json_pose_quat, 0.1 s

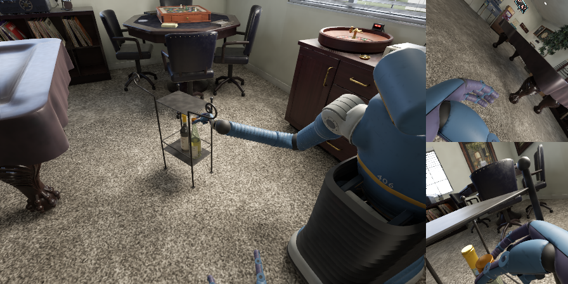R 478 -934 491, 69 -62 -37, -63 -77 12, 19, tips 17 17 145, 15 65 142, 6 37 69, -9 35 60. L 727 15 635, -3 -99 -11, -97 0 26, 116, tips 15 27 139, 23 -111 142, 6 -111 142, -11 -111 137. Camera 906 259 1270, -34 -73 -60, -91 42 0
{"right": {"position": [0.478, -0.934, 0.491], "rotation": [0.234, 0.792, -0.245, 0.508], "gripper": 0.019, "thumb": [0.017, 0.017, 0.145], "index": [0.015, 0.065, 0.142], "middle": [0.006, 0.037, 0.069], "ring": [-0.009, 0.035, 0.060]}, "left": {"position": [0.727, 0.015, 0.635], "rotation": [0.536, 0.583, -0.463, 0.398], "gripper": 0.116, "thumb": [0.015, 0.027, 0.139], "index": [0.023, -0.111, 0.142], "middle": [0.006, -0.111, 0.142], "ring": [-0.011, -0.111, 0.137]}}

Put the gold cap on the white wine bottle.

{"right": {"position": [0.477, -0.933, 0.490], "gripper": 0.020, "thumb": [0.016, 0.017, 0.145], "middle": [0.006, 0.038, 0.069], "ring": [-0.009, 0.035, 0.059]}, "left": {"position": [0.727, 0.015, 0.636]}}
